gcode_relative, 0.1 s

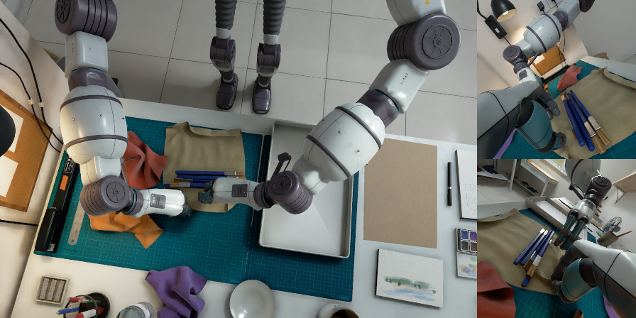R 786 -121 23, 1 1 -100, -8 100 1, 0, tips 22 50 151, 29 69 154, 6 69 153. L 739 10 41, 3 -28 -96, -10 96 -28, 40, tips 22 -27 154, 30 -88 155, 6 -88 154. Base. Camera 924 78 1038, -29 -3 -96, -14 99 1

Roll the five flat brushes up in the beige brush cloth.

T2 G91 G1 X0.1 Y-0.3 Z-2.4 A0.0 B0.0 C0.0 S40.1
